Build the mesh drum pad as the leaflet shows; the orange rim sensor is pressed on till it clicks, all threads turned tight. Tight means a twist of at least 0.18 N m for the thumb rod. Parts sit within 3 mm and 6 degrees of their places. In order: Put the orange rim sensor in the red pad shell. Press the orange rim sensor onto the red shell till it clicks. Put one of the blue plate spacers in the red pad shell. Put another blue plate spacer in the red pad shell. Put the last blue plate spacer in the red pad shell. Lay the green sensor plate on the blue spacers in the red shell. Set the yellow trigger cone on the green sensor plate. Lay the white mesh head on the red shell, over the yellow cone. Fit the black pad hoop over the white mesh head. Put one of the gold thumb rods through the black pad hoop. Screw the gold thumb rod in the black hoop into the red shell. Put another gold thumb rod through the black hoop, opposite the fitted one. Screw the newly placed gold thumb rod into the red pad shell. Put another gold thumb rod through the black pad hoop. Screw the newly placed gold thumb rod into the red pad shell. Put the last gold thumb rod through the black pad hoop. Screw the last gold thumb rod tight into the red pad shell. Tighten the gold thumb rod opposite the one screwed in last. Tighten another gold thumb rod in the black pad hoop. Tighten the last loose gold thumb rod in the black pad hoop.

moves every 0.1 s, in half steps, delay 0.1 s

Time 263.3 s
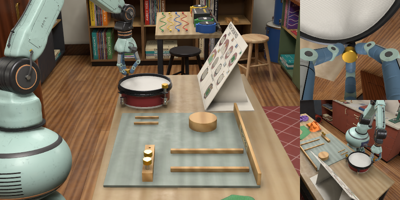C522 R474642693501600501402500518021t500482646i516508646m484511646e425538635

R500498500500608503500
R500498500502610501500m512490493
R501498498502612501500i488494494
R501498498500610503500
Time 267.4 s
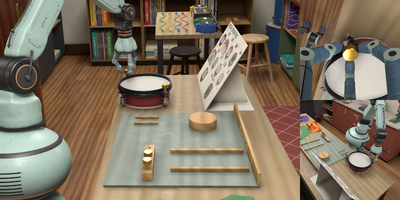C522 R474642693501600501600499494031t500476646i520512646m479512647e425538635

R500500500498390499500
R500500500498388499500
R500500500498390499500
R500500500498390499500
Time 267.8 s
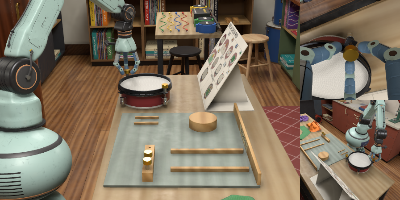C522 R474642693501600501572499569031t500476646i521512646m479512647e425538635

R500500500500390497500
R500500500500392497500
R500500500498390499500
R500500500498390499500
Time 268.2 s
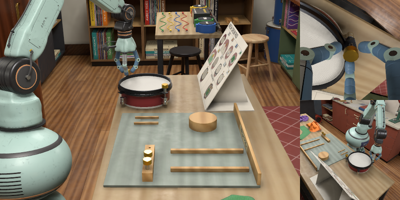C522 R474642693501600501498499600031t500476646i521512646m479512647e424538635

R500500500498390499500
R500500500500390497500
R500500500500388497500
R500500500498388499500
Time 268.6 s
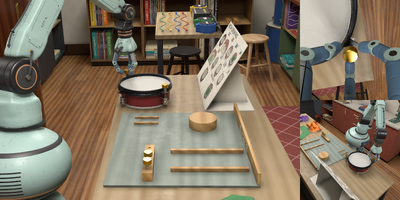C522 R474642693501600501426500567031t500476646i521512646m479512647e425538635

R500500500498390499500
R500500500498390499500
R500500500500390497500
R500500500501396498500
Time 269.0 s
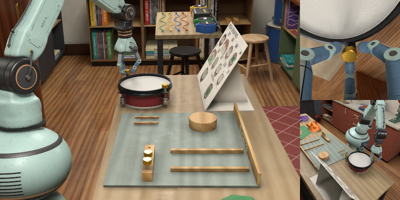C522 R474642693500600501400500491031t500476646i521512646m479512647e425538635

R500500500500434500500
hold
hold
R500500500500500500500
